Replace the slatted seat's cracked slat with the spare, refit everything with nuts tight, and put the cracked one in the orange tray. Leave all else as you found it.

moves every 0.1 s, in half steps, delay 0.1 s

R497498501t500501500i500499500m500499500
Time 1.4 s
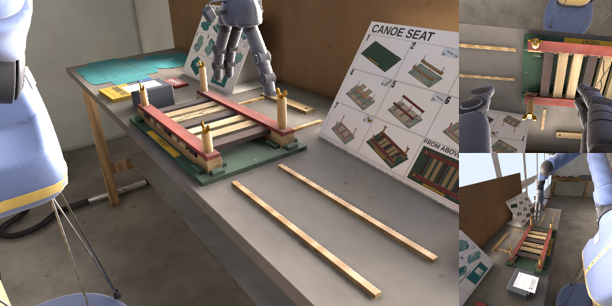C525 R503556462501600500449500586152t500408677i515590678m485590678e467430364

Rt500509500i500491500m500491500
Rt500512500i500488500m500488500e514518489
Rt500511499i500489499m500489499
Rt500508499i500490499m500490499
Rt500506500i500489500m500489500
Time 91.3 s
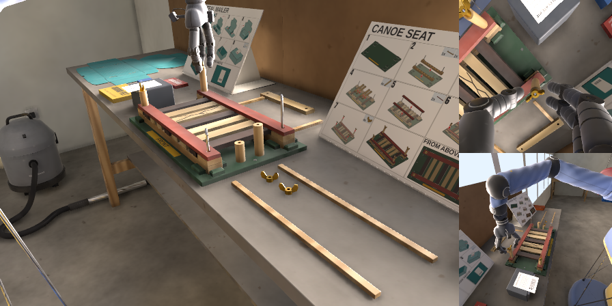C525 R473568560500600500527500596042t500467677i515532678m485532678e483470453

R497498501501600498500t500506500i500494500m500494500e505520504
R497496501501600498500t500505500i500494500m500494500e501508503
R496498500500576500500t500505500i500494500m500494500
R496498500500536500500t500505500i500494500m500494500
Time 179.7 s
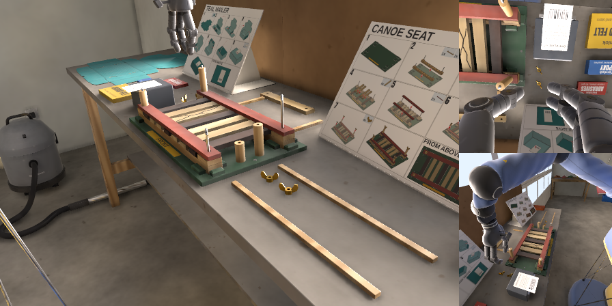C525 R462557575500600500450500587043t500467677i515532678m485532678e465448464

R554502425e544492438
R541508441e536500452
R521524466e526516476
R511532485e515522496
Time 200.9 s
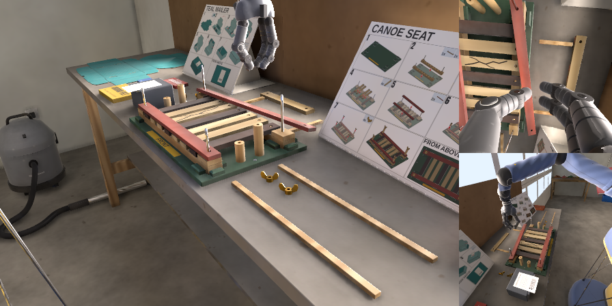C525 R512563528495600498585505553021t500477677i515521678m485521678e488452426

R480528500495492511500m500506500
R480528500496492509500
R483530499496492509500e499522528
R483530499495492511500
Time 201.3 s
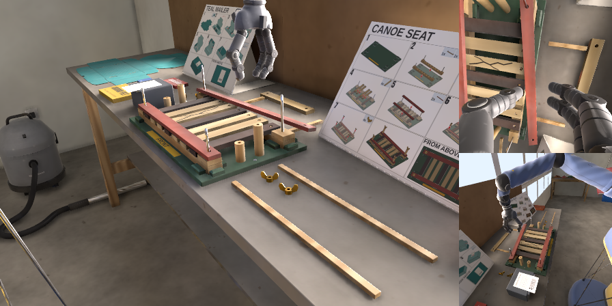C525 R508571528487599494580514558047t500464677i515534678m485534678e489457431

R482528501495492511500
R480530500496492509500
R482530501494492508500
R487520501495496507500
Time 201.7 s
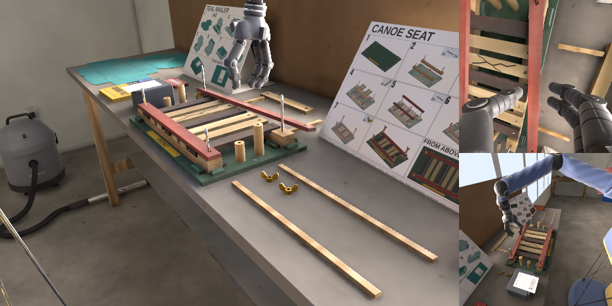C525 R505578528480597489575522562047t500464677i515534678m485534678e489462436

R493506501
hold
hold
hold
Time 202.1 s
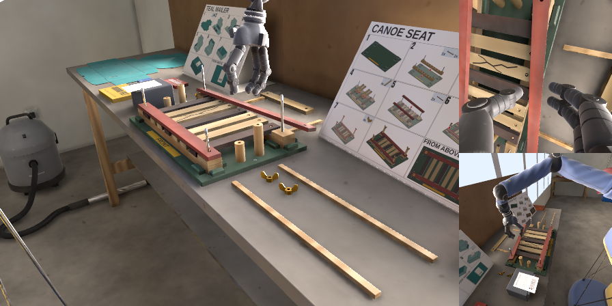C525 R504580528478597488574525563047t500464677i515534678m485534678e489463437

hold
hold
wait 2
R494512498t500501500m500499500
R493528497502498501500t500505499i500497499m500496499
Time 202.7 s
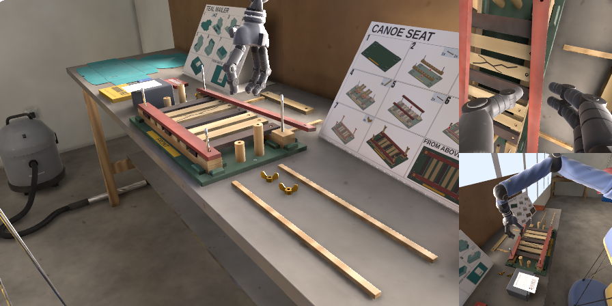C525 R504580528478597488574525563047t500464677i515534678m485534678e489463438

R491538496t500502500i500498500m500498500
R493534497t500504499i500496499m500496499e507522503
R492524499t500499500i500500501m500500501
R492514499m500501500
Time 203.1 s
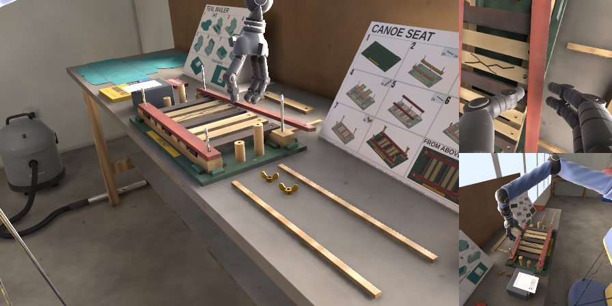C525 R503587527478597488573525564041t500468676i515531677m485531678e491467437

R492512499
R494510498
R496506498
hold
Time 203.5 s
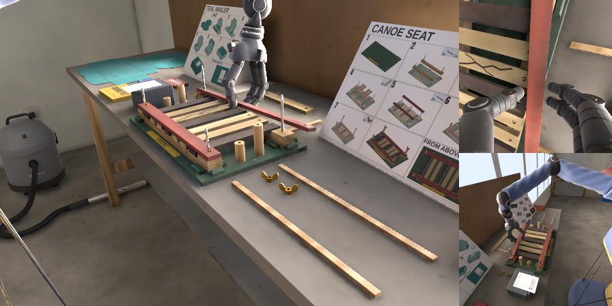C525 R502590527478597488573524564043t500467676i515533678m485532678e491469436

hold
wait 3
R500496500
hold
hold
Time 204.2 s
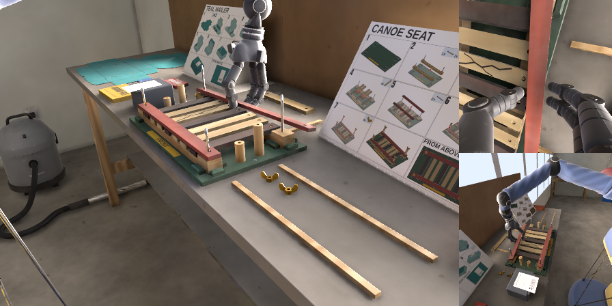C525 R502590527478597488573524564043t500466676i515533678m485532678e491469436

Rt500500501
hold
Rt500503500i500495499m500496500
Rt500505500i500494500
Rt500505500m500496500
Rt500505500i500495500m500496500
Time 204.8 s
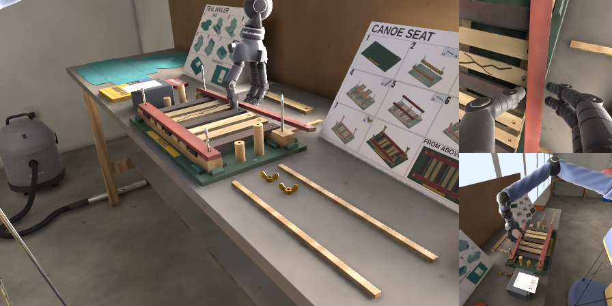C525 R502590526478597488573524564035t500471677i515528678m485529678e491469436

Rt500505500i500495500m500496500
Rt500502500i500495500m500496500
Rt500499500i500500499m500496500
Rt500502499i500498499m500501500
Rt500511497i500492498m500495499
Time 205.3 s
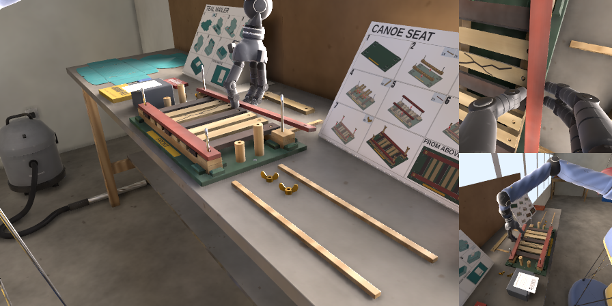C525 R502590526478597488573524564030t500472677i515525678m485525678e491469436

Rt500520493i500486496m500488496
Rt500524490i500481494m500483494
R496494498502500494500m500483494
R494490498506500492500i500481493
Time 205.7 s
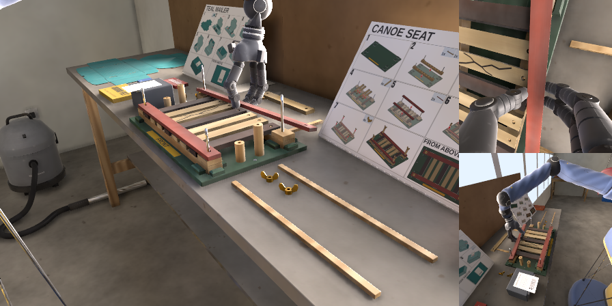C525 R502590526478597488573524564026t500476676i515524678m485525678e491469436

R494486498507502488500t500522491
R496486500507502488500m500483494
R496486500507500490500
R496488500506500492500
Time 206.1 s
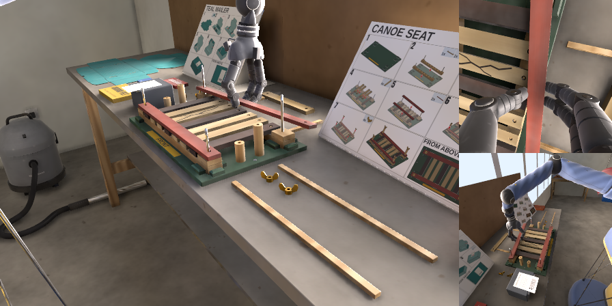C525 R502588526487599494576514564026t500476676i515524678m485525678e493466429

R496488500507500490500
R496488500507500490500
R494486499507500490500
R494486499504500491500
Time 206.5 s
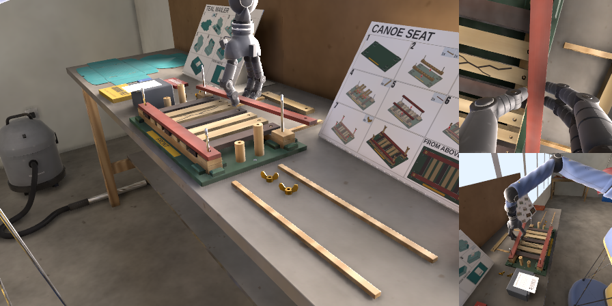C525 R502586526494600498576505564026t500476676i515524678m485525678e494464425

R496482500503500493500
R497478501502500494500e495486496
R498474499502500496500e494484498
R498472499502500496500e494484498
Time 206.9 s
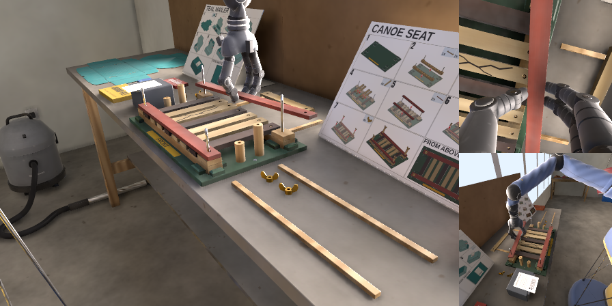C525 R502583526498600500576501565026t500476676i515524678m485525678e493460423

R497466501
R497460501
R497454501
R498454499
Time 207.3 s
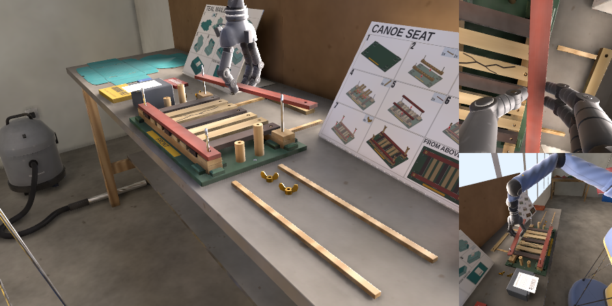C525 R502575526499600501576500565026t500476676i515524678m485525678e492456421

R498456499
R497456501
R497454501e488476503
R497456501
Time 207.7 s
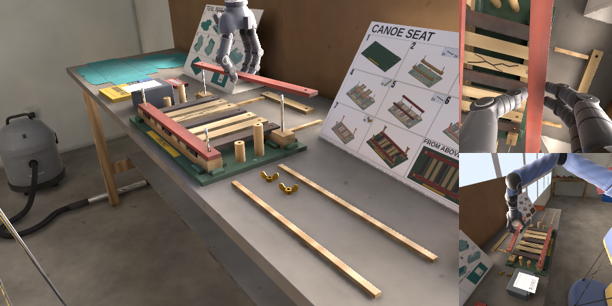C525 R502566526499600501576500565026t500476676i515524678m485524678e490451420

R497462501
R497468501
hold
R497492501
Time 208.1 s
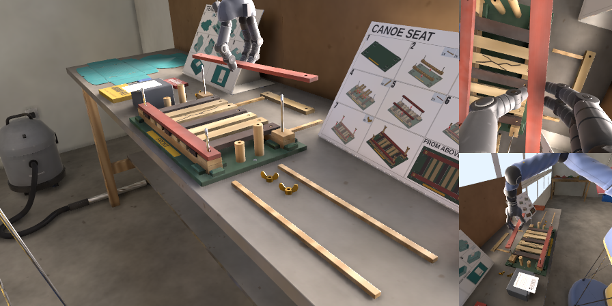C525 R502560526499600501576500564026t500476676i515524678m485524678e489448419

R497498501498500499500
hold
hold
hold
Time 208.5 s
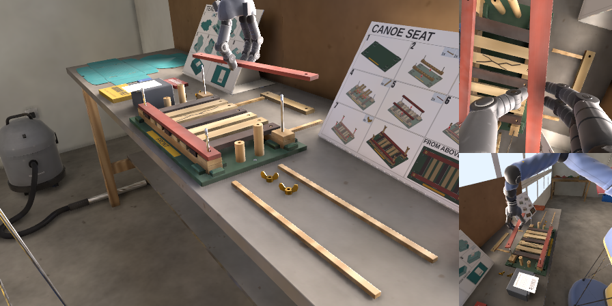C525 R502560526499600500576500564026t500476676i515524678m485524678e488448420

R508502523500508500500
R521510548500516500500
R527522568498520499500e490532574
R529530569499520497500e489536576
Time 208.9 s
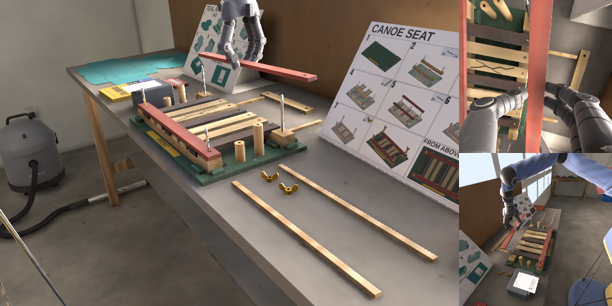C525 R505562532499600500581501559026t500476676i515524678m485524678e488450425

R520550554501516498500t500521492m500482494e498548560
R514568534501512498500e506556542
R504584515e512560527
R500588504e517560516
